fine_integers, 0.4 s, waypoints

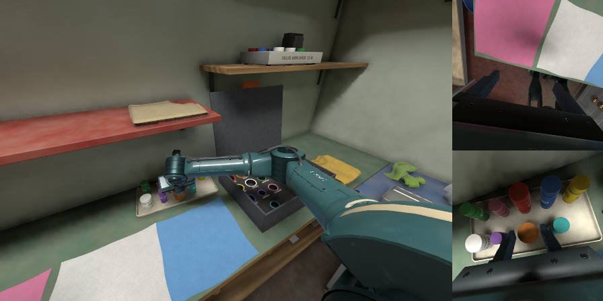R 606 -151 55, 56 -9 -82, -14 -99 1, 51. L 330 269 210, 0 0 -100, 0 -100 0, 110. Base. Head -33 30. Camera 105 -49 497, 73 -47 -50, -55 -84 0
60639,-15123,5487,29454,-2003,9189,5098,33011,26918,20977,31415,26,11,11000,0,0,0,-5775,5237

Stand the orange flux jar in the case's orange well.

61374,-15235,4425,29453,-1997,9221,5098,33007,26917,20980,31414,23,12,11000,-5,-1,0,-5765,5262
